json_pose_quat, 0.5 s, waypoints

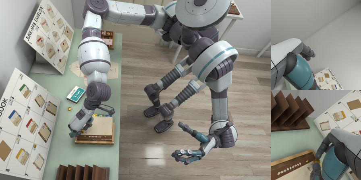R 836 120 849, 0 0 -100, 99 16 0, 4, tips 24 40 133, 27 73 136, 9 55 85. L 515 418 1033, 65 -76 8, -75 -65 -13, 119, tips 21 13 152, 30 -130 154, 6 -130 154. Base. Camera 928 509 1773, -41 -42 -81, -84 52 15
{"right": {"position": [0.836, 0.120, 0.849], "rotation": [0.000, -0.647, -0.763, 0.000], "gripper": 0.004, "thumb": [0.024, 0.040, 0.133], "index": [0.027, 0.073, 0.136], "middle": [0.009, 0.055, 0.085]}, "left": {"position": [0.515, 0.418, 1.033], "rotation": [0.262, 0.596, -0.326, 0.686], "gripper": 0.119, "thumb": [0.021, 0.013, 0.152], "index": [0.030, -0.130, 0.154], "middle": [0.006, -0.130, 0.154]}, "base": [0.000, 0.000, 0.000]}

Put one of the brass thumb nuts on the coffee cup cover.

{"right": {"position": [0.833, 0.134, 0.843], "gripper": 0.000, "thumb": [0.024, 0.043, 0.132], "index": [0.028, 0.070, 0.134]}}
